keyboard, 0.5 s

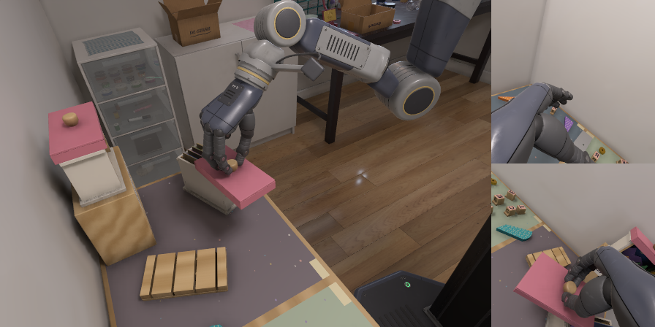R -50 337 417, -7 100 -6, -77 -9 -63, 14, tips 15 32 124, 24 61 125, 7 61 126, -10 41 57, -21 41 52. L 214 240 -57, -86 50 3, 11 13 99, 96, tips 15 12 123, 21 -106 124, 4 -106 125, -13 -107 122, -28 -104 102. Base. Camera 511, -5 63 77, 100 8 0

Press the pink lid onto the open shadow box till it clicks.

R> a53 f5 w91 q10 x14 thumb 0 1 0 ring -1 1 -1 little 0 1 -1 L> w1
